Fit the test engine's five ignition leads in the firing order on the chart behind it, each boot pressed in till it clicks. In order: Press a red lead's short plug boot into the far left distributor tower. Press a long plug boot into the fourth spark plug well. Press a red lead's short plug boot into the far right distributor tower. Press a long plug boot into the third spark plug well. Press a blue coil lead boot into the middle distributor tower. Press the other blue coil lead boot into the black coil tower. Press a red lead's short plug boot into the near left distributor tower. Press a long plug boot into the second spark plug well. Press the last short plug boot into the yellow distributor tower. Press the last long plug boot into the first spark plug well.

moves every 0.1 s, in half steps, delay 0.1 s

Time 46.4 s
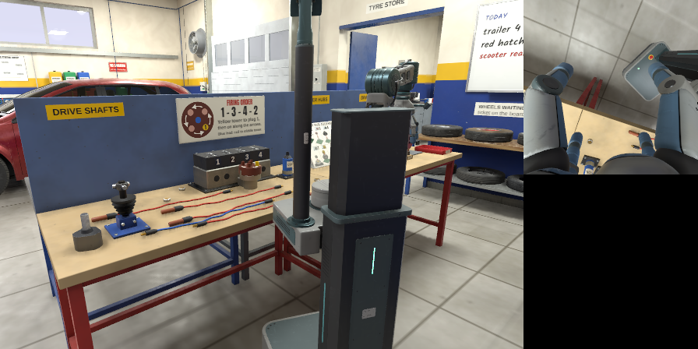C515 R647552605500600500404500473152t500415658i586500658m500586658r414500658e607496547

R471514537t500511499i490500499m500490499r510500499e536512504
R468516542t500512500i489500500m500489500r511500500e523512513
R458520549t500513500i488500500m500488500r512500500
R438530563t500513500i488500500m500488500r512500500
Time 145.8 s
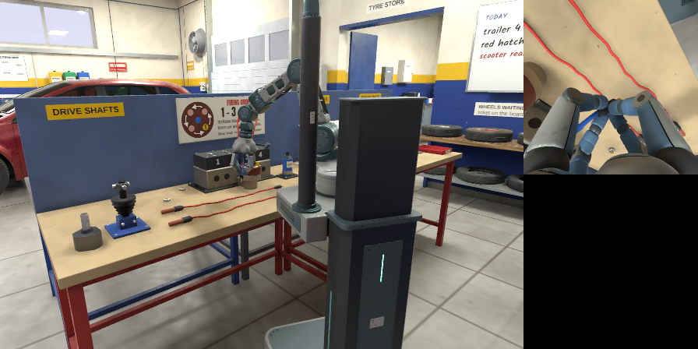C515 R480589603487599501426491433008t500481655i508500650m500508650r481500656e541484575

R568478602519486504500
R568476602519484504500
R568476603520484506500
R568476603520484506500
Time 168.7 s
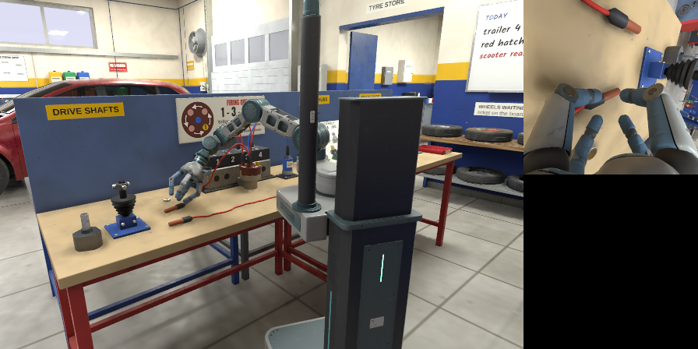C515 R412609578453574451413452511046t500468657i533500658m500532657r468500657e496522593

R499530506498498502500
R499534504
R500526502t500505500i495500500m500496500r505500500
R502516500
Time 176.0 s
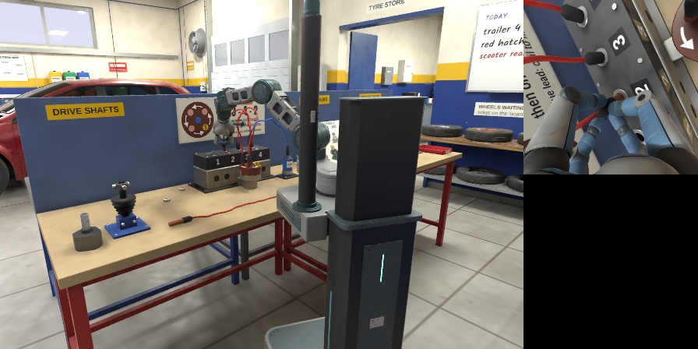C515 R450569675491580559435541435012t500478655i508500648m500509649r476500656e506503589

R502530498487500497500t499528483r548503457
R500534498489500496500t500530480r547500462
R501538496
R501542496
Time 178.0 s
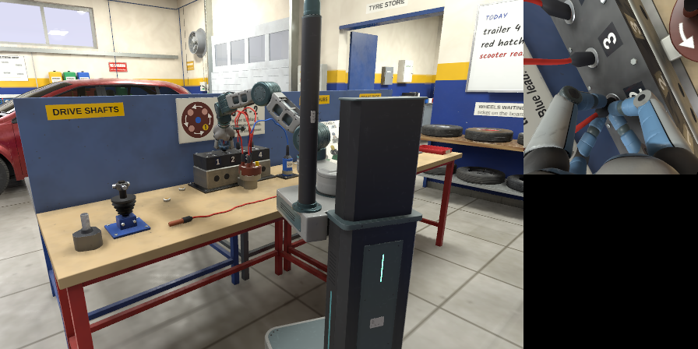C515 R450575675491581558435539435012t500478654i508500648m500509649r476500656e505505591

hold
R498502500t500519490i482500487m500482487r532500481
R498498500500500500500t500503499i497500498m500497498r506500498
R498496500496500499500t500498500i502500500m500502500r498500500
R498494502492500500500
R499492504487500499500
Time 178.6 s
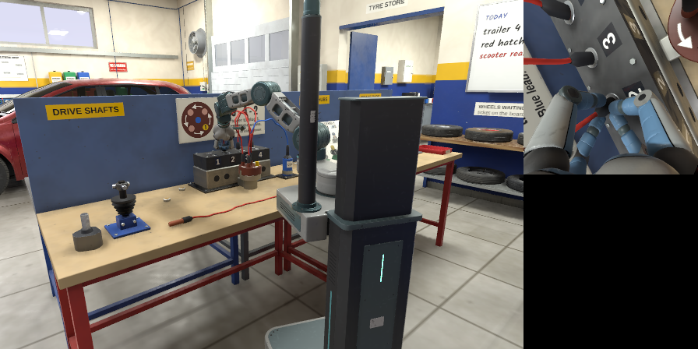C515 R450575675491582557435539435016t500476655i510500649m500511650r474500657e505505591

R499492504487500499500
R498494502
hold
hold
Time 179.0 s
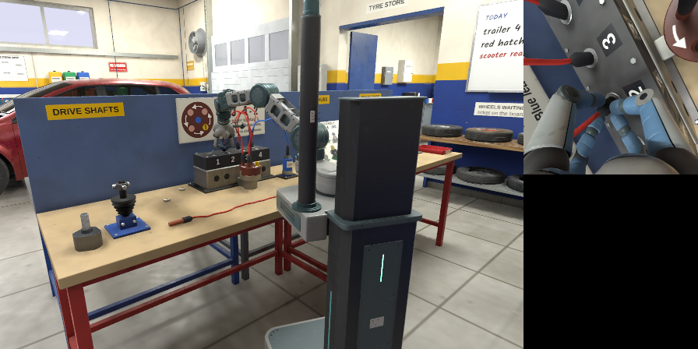C515 R450574675492586551435534432018t500475654i511500649m500512649r473500656e504507593

hold
R500496498498500500500r502500499
R501494496
R502490491498498498500t500502499
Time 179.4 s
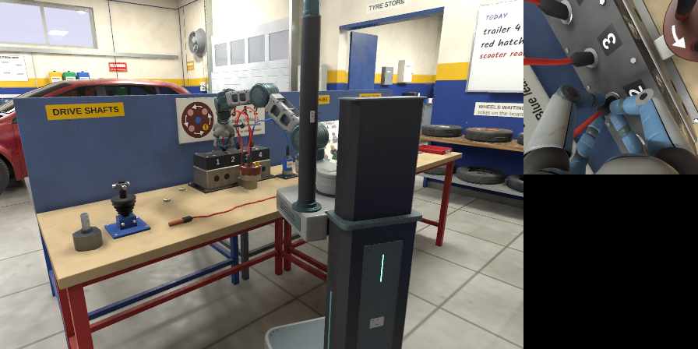C515 R450573675492586550435534432018t500475654i511500649m500512649r474500656e504507593

R503488487r500500499
R502482483500500500500t500499501i508500503m500506503r498500501
R503478477500504500500t500493504i517500508m500516508r496500502
R499478467498514502500t500496502i511500506m500509506r502500500
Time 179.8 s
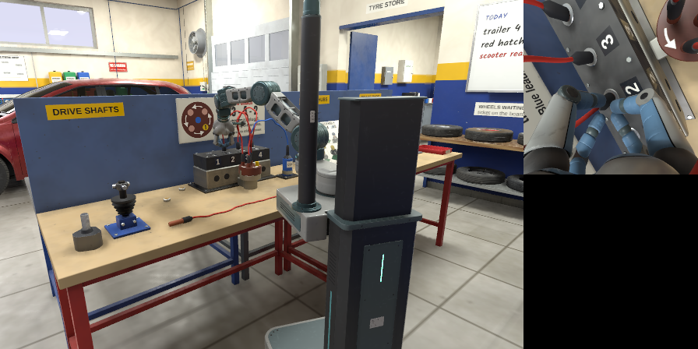C515 R450570672492586550435533431020t500476654i514500651m500515651r474500656e505505591

R490482457497526505500t500496502i510500505m500510505r498500501
R480486441497542507500t500500501i506500502m500506502r499500501
R475492426498552509500
R475502417500558508500
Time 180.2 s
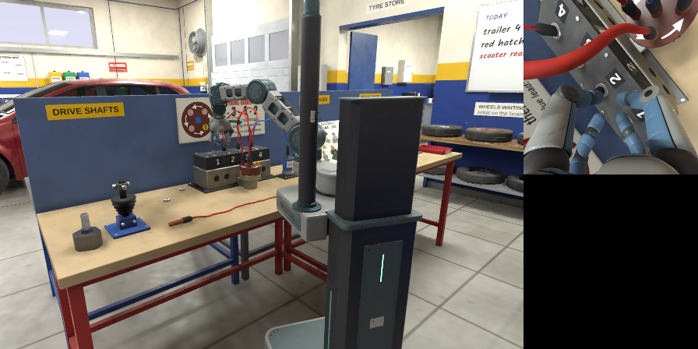C515 R448566661500587549420529448037t500471657i527500657m500527657r472500657e501503585

R484508420500560510500
R497516423502562510500
R513520429503562512500
R528526434505560511500e497502476
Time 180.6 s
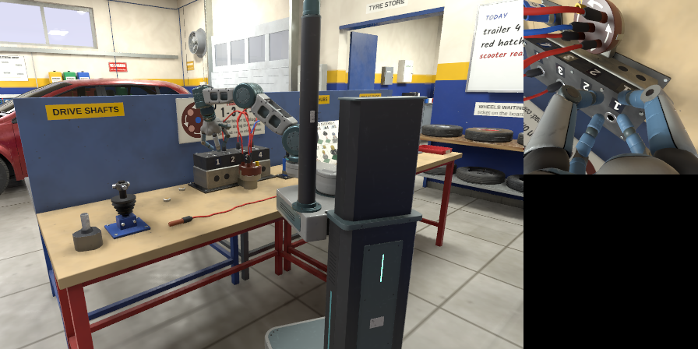C515 R446568645513587547403522487038t500472658i528500657m500528657r471500658e488506575

R544528439507558513500e518496488
R558530446509558512500
R569534452511558514500
R583538457513558513500
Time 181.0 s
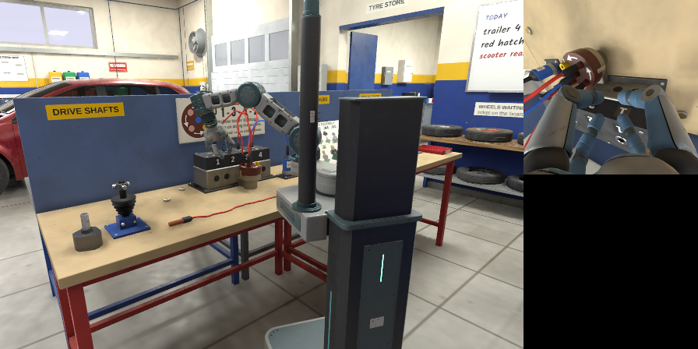C515 R456574632524586544405511530038t500472658i528500657m500529657r471500658e491506572

R594540462516558515500
R604544468518556514500e574504502
R611546475519556512500e576510499
R614548480521552512500e575514497
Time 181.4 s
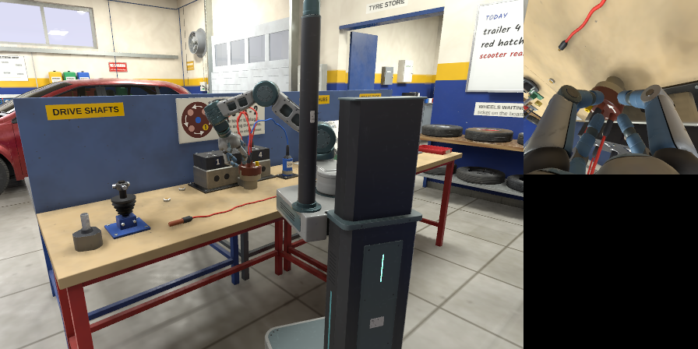C515 R476582625533583544425495566038t500472658i528500657m500529657r471500658e506505571

R613548485523550511500
R617550490525548511500
R616554496525546511500
R613556499526546508500
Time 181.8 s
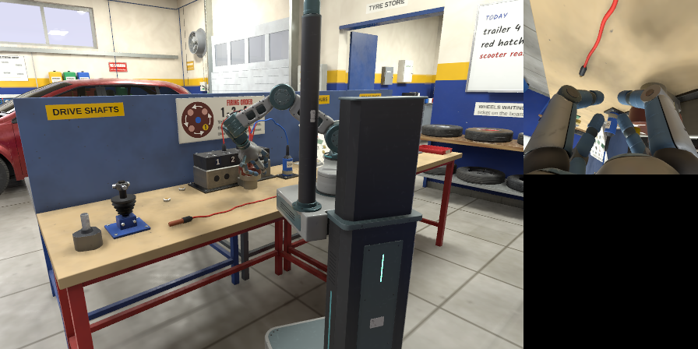C515 R501593622543578545454476585038t500472658i528500657m500529657r471500658e521508570

R609558502528544508500
R597558505530542506500e529540493
R581552506528536504500
R555540506521526503500
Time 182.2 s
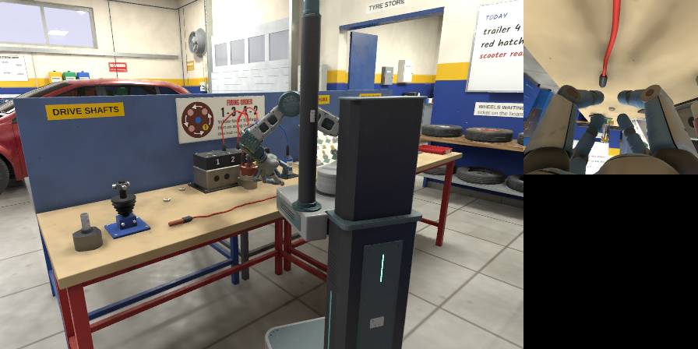C515 R524605623553571546483455588038t500472658i528500657m500529657r471500658e529514568

R532530505513516501500
R515516503504508501500
hold
R500500500500500500500
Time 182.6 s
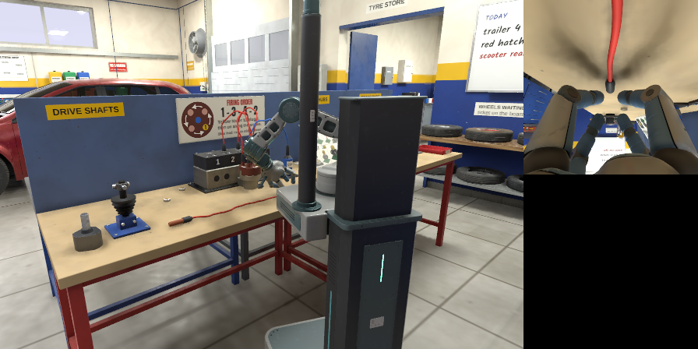C515 R530610624557568546493448585038t500472658i528500657m500529657r471500658e530520569

hold
R500502500
R502514500
R502526500
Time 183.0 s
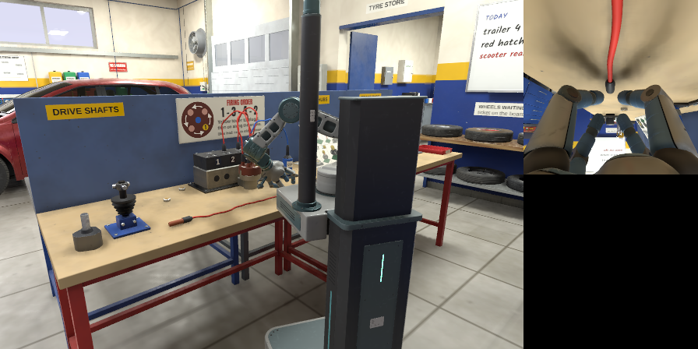C515 R530611624557568546493448585038t500472658i528500657m500529657r471500658e530520569

R500530500
R498526500t500505500i496500500m500496500r505500500
R498518500
R500508500t500505500m500496500r505500500
